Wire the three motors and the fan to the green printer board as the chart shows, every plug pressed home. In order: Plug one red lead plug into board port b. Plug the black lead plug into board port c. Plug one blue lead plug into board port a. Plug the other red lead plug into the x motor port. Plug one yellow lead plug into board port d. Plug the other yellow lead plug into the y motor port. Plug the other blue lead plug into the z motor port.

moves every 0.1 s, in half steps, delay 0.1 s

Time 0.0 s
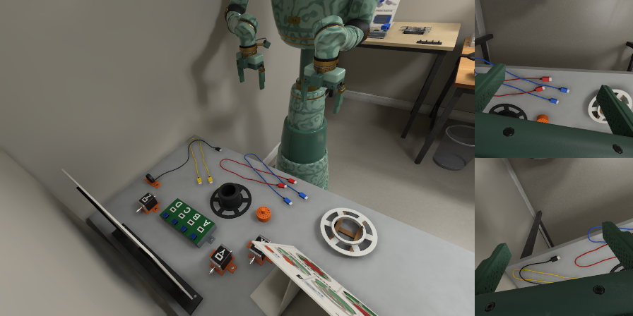C543 R502611478499600500568500426110e490558551 L557608419500600501567500426110e598570474

hold
Le515502487
Le540504467
L502498499e558502448
L502498499e564496439
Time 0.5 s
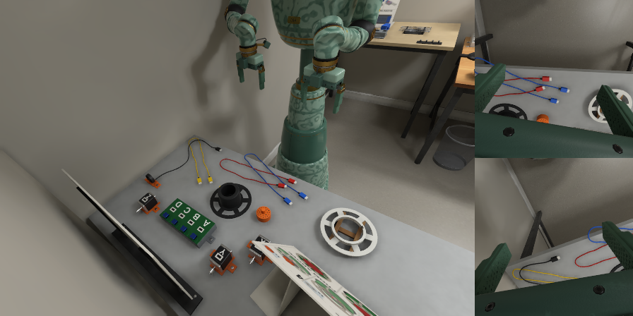C543 R502611478499600500568500426110e490558551 L556608419501600501567500426110e601571471

Le566488432
Le565482425
L498500501e559474421
Le554466418
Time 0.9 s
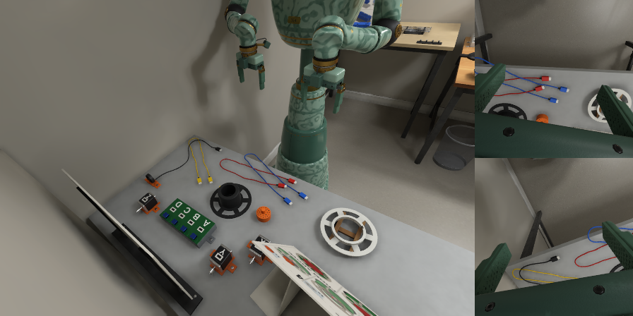C543 R502611478499600500568500426110e490558551 L557608418501600500567500426110e614569457

Le547458419
L500498500501500502500e542452420
Le534448422
R513494500500500500460 L509498508e534448435
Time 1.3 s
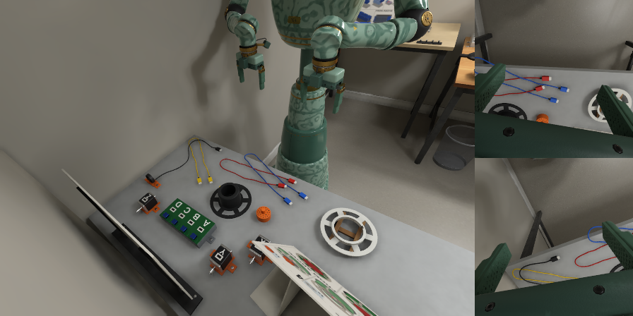C543 R502611478499600500568500426110e490558551 L557608419501600501567500426110e624561440

R540486495500500500460 L529496525e546462464
R573476491500500500460 L549494545
R602468488500500500460 L568490563
R615462487500500500464 L576482569
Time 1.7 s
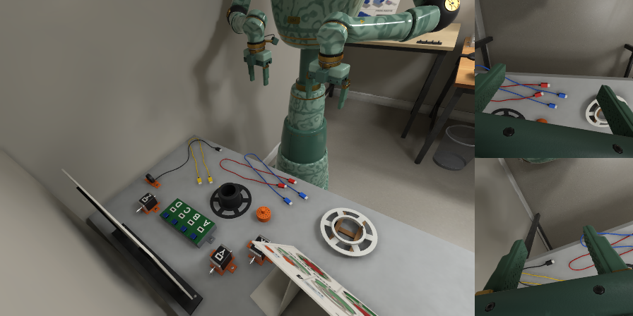C543 R512607477499600500567500426053e493559548 L564608425501600501568500426110e633553432

R618462485 L574468566
R605466485 L541458539
R582472489 L484458487
R552482493 L438466445e439510471
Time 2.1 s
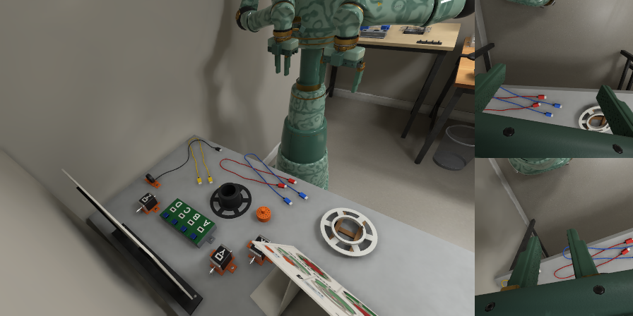C543 R536600474499600499567500426032e502561539 L575601436500600501567500426110e647546432

R522492495 L418476428e420518473
L425484432e424514478
L442490450
L465494467
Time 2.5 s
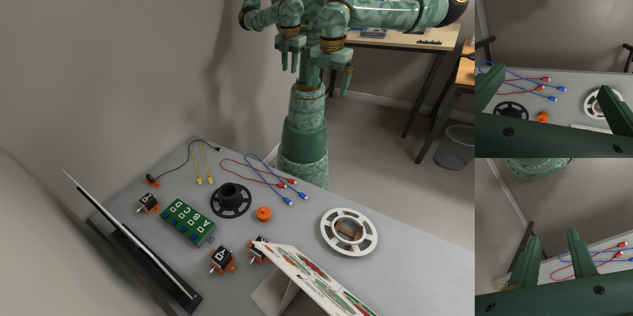C543 R540598473499600499567500426032e506560535 L560596421501600502567500426110e633548427

R503500503 L484496484
hold
L500500500498500501500
hold
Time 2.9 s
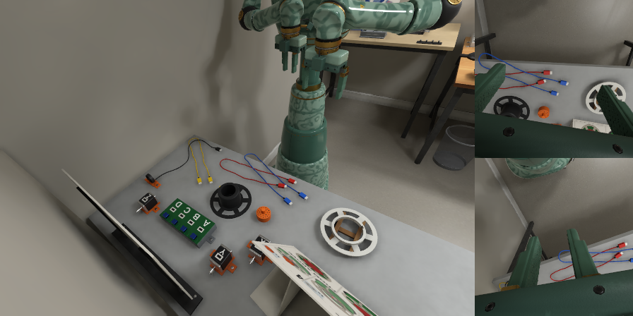C543 R541598473499600499568500426032e506560536 L557596418501600501567500426110e627548425

hold
hold
B502502501
B505504502
B508507503
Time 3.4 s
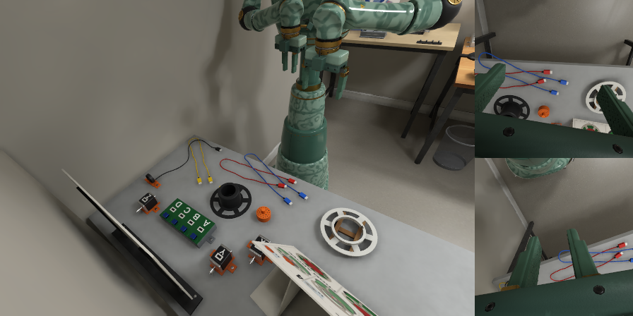C543 R541598473499600499568500426032e506560535 L557596418500600501567500426110e628549425

B511509503
B514511504
B517514506
B519516507
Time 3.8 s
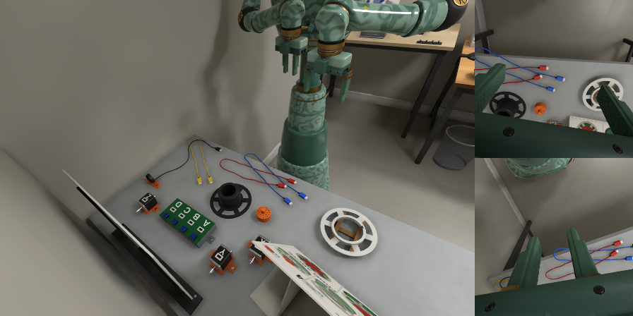C543 R540598467499600499568500427032e505560529 L557596412500600501568500427110e628549420

B521518507
B523520507
B525521508
B528523509
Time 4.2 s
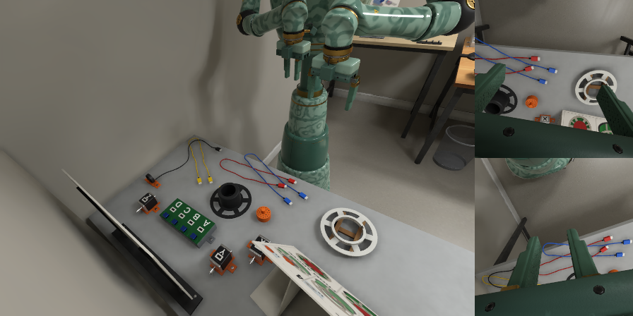C543 R540598456499600499570500428032e504560516 L558596402500600501569500428110e629549410

B529524510
B530525510
B531526511
B532527511
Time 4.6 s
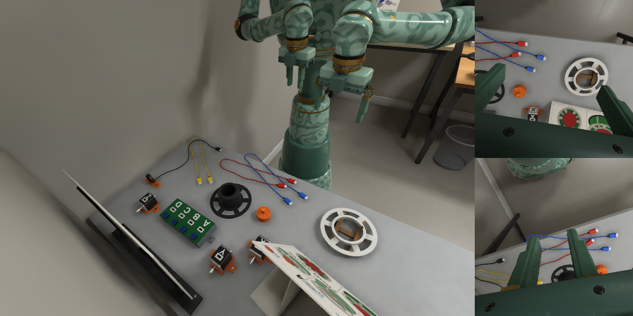C543 R540598438499600499572500430032e502560498 L559596384500600501572500430110e630549395

B533528511
B534529511
L500500500 B534528511
B533528511
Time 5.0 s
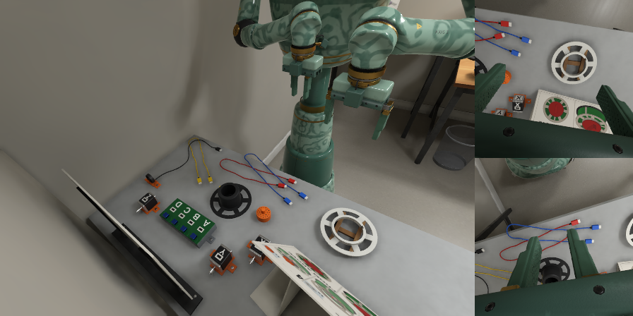C543 R541598419499600499574500433032e501560477 L562596366500600501574500433110e632549379

B533528511
B532527511
B531526511
B530525510
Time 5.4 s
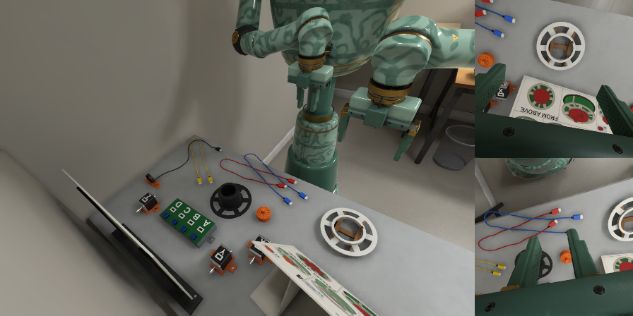C543 R542598399499600499576500435032e500560457 L565596347500600501576500435110e635549363

B529524509
B527523509
B525522509
B523520508
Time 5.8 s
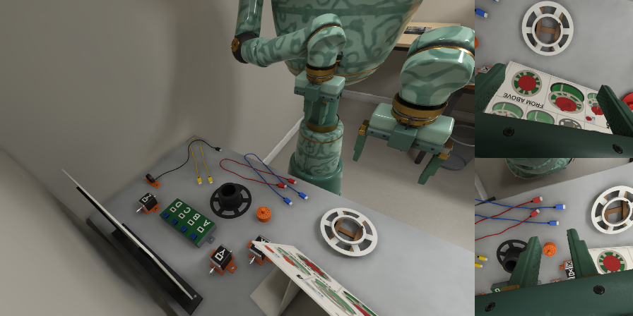C543 R544598382499600499578500437032e500560439 L568596331500600501578500437110e637549349

B521517507
B519516506
B517514505
B514511504
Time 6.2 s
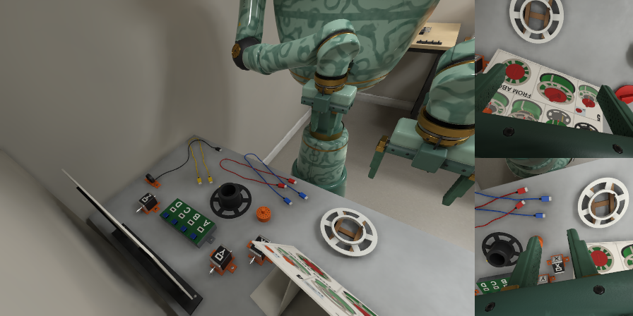C543 R546598370499600499579500439032e500560425 L571596319500600501579500439110e640549338

B511509504
B508507503
B505504502
hold
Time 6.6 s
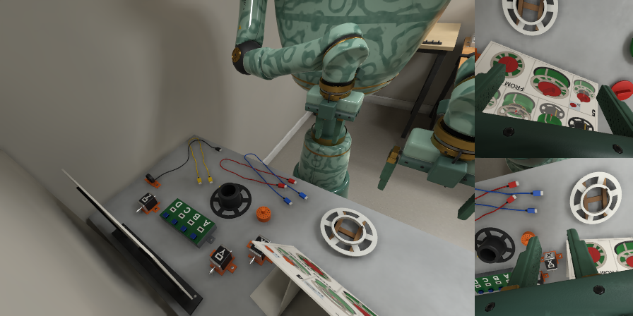C543 R546598363499600499580500440032e501560418 L572596313500600501580500440110e641549333

hold
hold
hold
hold
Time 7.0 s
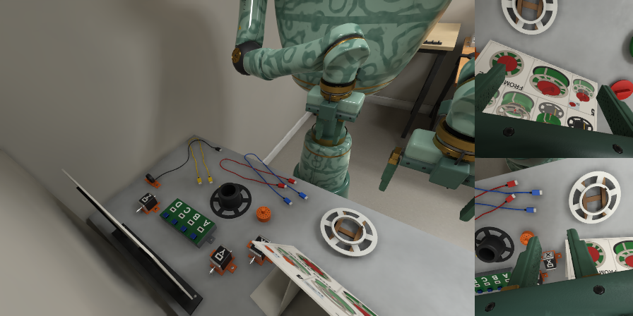C543 R546598362499600499580500440032e501560417 L572596312500600501580500440110e641549332

hold
R500504500e493500495 L500504500e504496492
R500514503e484504490 L498514501e509492479
R498526501e480514485 L498526501e509498474
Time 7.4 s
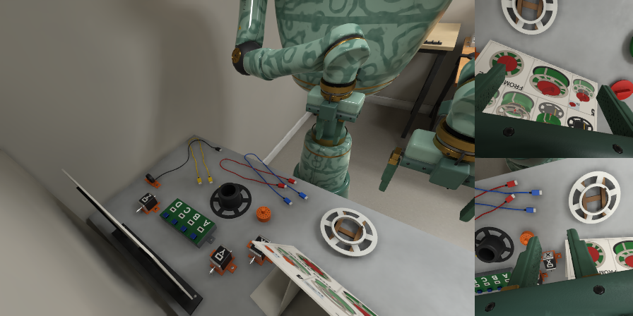C543 R547599362499600499580500440032e500560417 L573596312500600501580500440110e641548331

R500538500e479522484 L500538500e509510477
R500548500e480528485 L500548500e507520481
R500554500e483530489 L500552500e506526485
R500548500e485530489 L500546500e504528489
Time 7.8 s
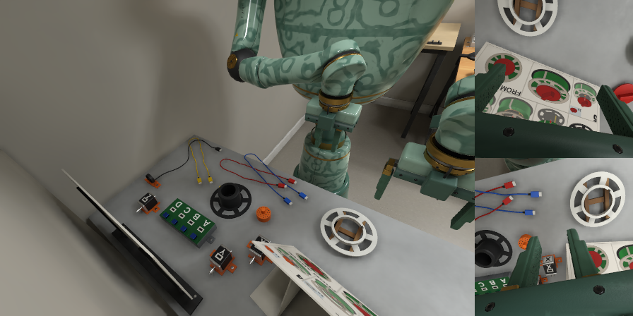C543 R547607363499600499580500440032e496565414 L572604312500600501580500440110e643550327

R500540500e488530489 L501540502e502528490
R501538502e488530489 L500540503e502528490
R500542500e488532489 L500542500e502530490
R500542500e489532491 L500542500e501532492
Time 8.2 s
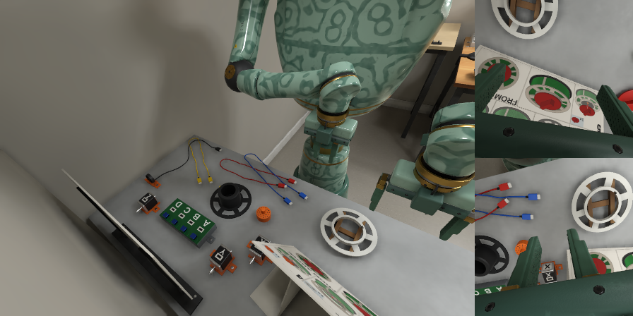C543 R547617363499600499580500440032e493571412 L573614312501600501580500440110e643556325

R498540501e489532491 L501540502e502534493
R500540500e488530489 L500540500e502534493
R501542502e488530489 L500540500e501532492
R501540502e490530488 L500542500e501532492
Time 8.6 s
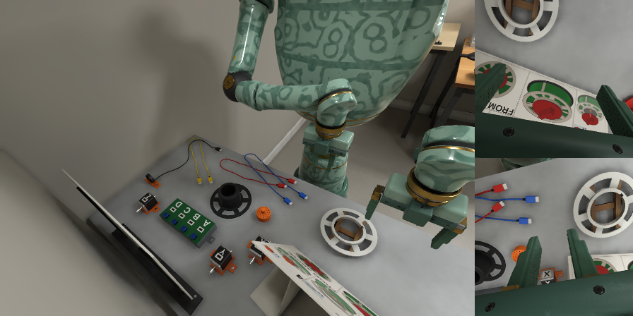C543 R546626362499600499580500440032e491578410 L573623312500600501580500440110e643563323

R500538503e490530488 L500538500e501532492
R500538500e490530488 L498540501e501534492
R500542500e488530486 L500542503e501534492
R500544500e487526485 L501542502e501534492
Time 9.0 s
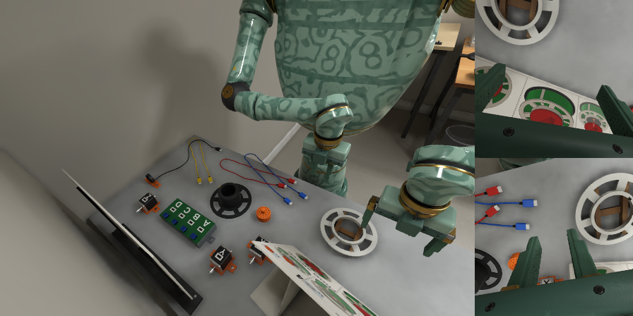C543 R546634363499600499580500440032e489585407 L572632312500600501580500440110e643570321

R500540500e485522482 L500538500e501530492
R500530500e485516479 L500530500e501526489
R501518502e485506479 L500518500e501516489
Re489494483 Le501504492
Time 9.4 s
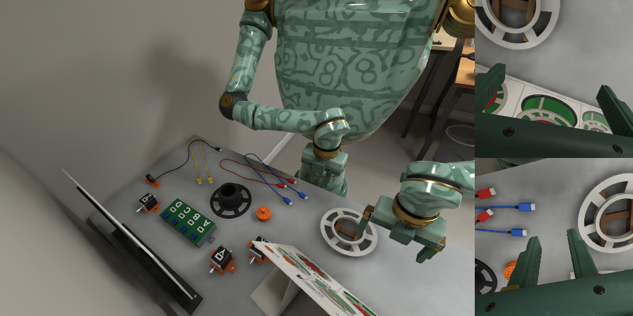C543 R546643362499600499580500440032e486589403 L573640312500600501580500440110e644577319

hold
hold
L500502503
hold
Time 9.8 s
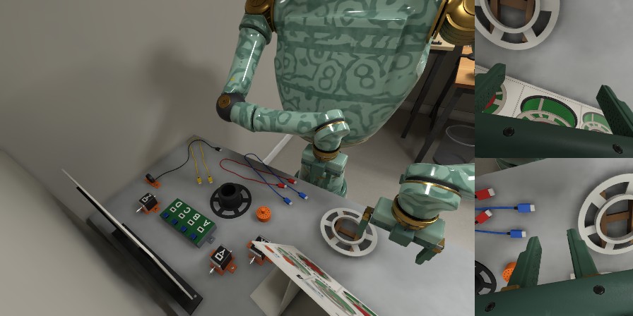C543 R547643362499600499580500440032e484588401 L573641312500600501580500440110e644577318

R496500501500504497500
R482500507499514490500
R468502514497526481500
R456502529497538471500
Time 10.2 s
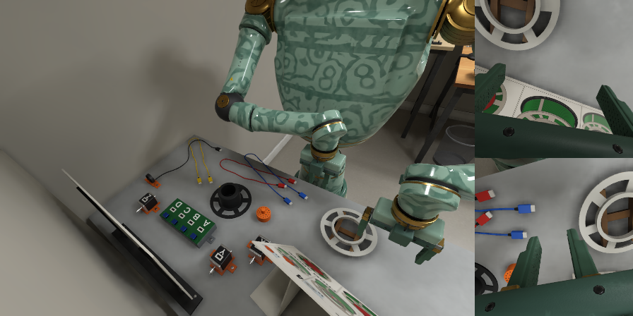C543 R545644363502600499577498437032e482589403 L573641312500600501580500440110e644577318

R450504540496546464500
R448506544498548460500
R451506544502548459500
R451508544505546459500
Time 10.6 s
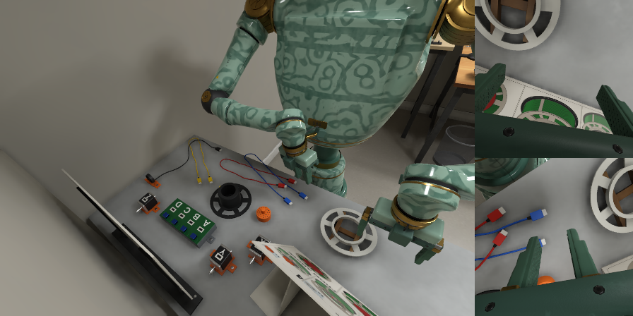C543 R536644369522597493556482419032e468593425 L572641312500600501580500440110e644577318

R451512544506546458500
R452516543511544457500
R452520543515542456500
R455526543517538455500
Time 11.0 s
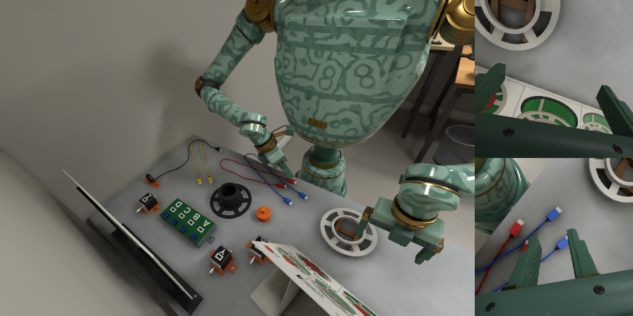C543 R525647379550585484513475404032e460592451 L573641312500600501580500440110e644577318

R460534539518538453500
R473546530521536454500
R485556520521530456500
R501556507514518470500
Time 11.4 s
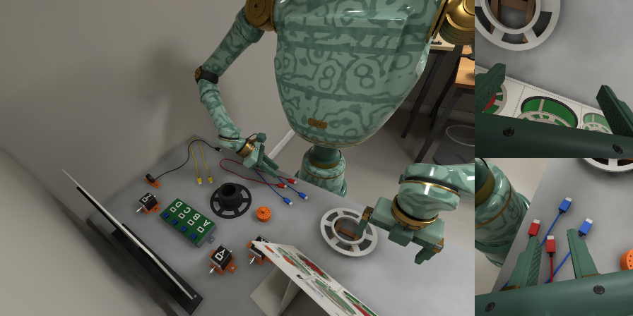C543 R516654388571567478479490403032e459590465 L572641312500600501580500440110e644577318

R511550501508510485500
R510530499
hold
hold
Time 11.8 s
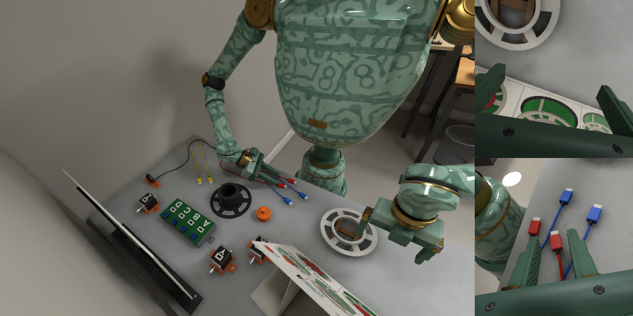C543 R517664388578557476470501405032e465596464 L573641312500600501580500440110e644577318

R503502500498500501492
R510510497501498504500
R520520493502496509500
R520524493502498509500
